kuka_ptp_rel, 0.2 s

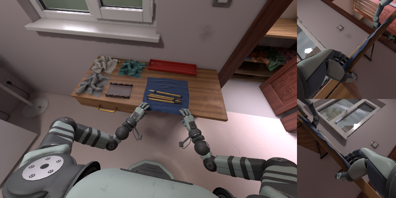R joints 46 50 62 109 -69 14 -134, 464 -128 785, 71 33 -62, 56 25 79, 49, tips 12 9 105, 18 71 106, 4 70 105, -11 70 102. L joints 47 43 62 108 -71 19 -139, 464 87 786, 71 -33 -62, -56 26 -79, 47, tips 13 -11 104, 18 -71 106, 3 -71 105, -10 -69 102. Torso joints 686. Base. Head 10 55. Camera 124 12 1408, 56 10 -82, 17 -98 0

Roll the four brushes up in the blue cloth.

R: PTP_REL {A1 -0.71, A2 -0.98, A3 0.24, A4 -2.46, A5 -1.99, A6 -2.69, A7 0.57}
R: GRIP(42.0)
R: SET_thumb({thumb_x 0.1, thumb_y 1.7, thumb_z 0.0})
R: SET_index({index_x 0.0, index_y -2.0, index_z 0.0})
R: SET_middle({middle_x -0.3, middle_y -3.1, middle_z 0.3})
R: SET_ring({ring_x 0.0, ring_y -1.9, ring_z 0.0})
L: PTP_REL {A1 -0.53, A2 -0.51, A3 0.15, A4 -1.61, A5 -1.62, A6 -2.34, A7 0.47}
L: GRIP(42.0)
L: SET_thumb({thumb_x 0.0, thumb_y 4.7, thumb_z 0.1})
L: SET_index({index_x -0.1, index_y -0.4, index_z -1.1})
L: SET_middle({middle_x 0.0, middle_y 3.0, middle_z 0.0})
L: SET_ring({ring_x 0.0, ring_y 2.3, ring_z 0.0})
